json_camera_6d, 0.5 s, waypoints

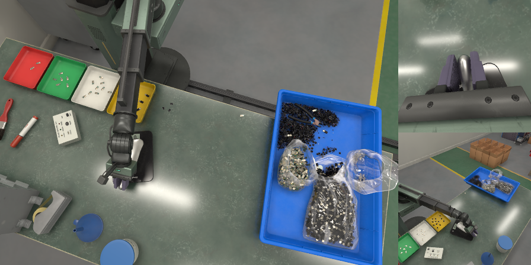R -294 195 914, -16 86 48, -97 -22 8, 21. Base. Camera 992, -1 -29 -96
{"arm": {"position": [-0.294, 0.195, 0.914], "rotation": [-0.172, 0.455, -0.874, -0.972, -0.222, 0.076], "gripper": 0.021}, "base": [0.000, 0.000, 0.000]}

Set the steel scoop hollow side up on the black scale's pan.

{"arm": {"position": [-0.294, 0.198, 0.923], "rotation": [-0.173, 0.457, -0.873, -0.972, -0.222, 0.076], "gripper": 0.000}, "base": [0.000, 0.000, 0.001]}
